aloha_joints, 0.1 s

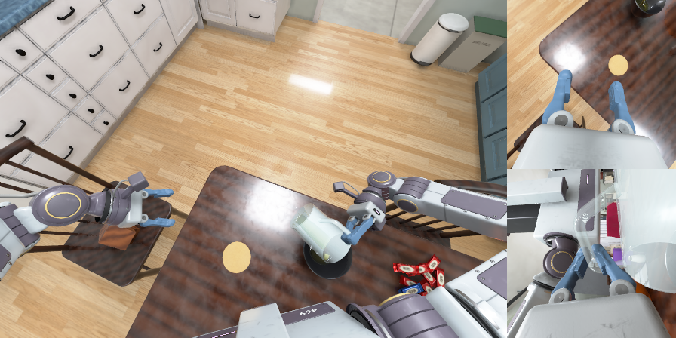R joints 146 68 -9 119 -10 -94 -49, 183 -233 985, -58 81 9, 10 18 -98, 2. L joints 152 -4 -30 118 -69 -36 -74, 338 168 1007, -1 -61 -79, -100 1 0, 55. Torso joints 510. Base. Head -12 68. Camera 216 -12 1448, 37 -8 -93, -21 -98 0
[2.652, -0.067, -0.528, 2.059, -1.200, -0.629, -1.287, 0.77, 2.541, 1.184, -0.150, 2.072, -0.173, -1.637, -0.851, 0.02, 0.510, 0.000, 0.000, 0.000, -0.216, 1.185]

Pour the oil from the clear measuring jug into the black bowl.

[2.652, -0.068, -0.528, 2.059, -1.199, -0.629, -1.287, 0.77, 2.604, 1.082, -0.343, 2.096, -0.291, -1.680, -1.070, 0.01, 0.510, 0.000, 0.000, 0.000, -0.213, 1.186]
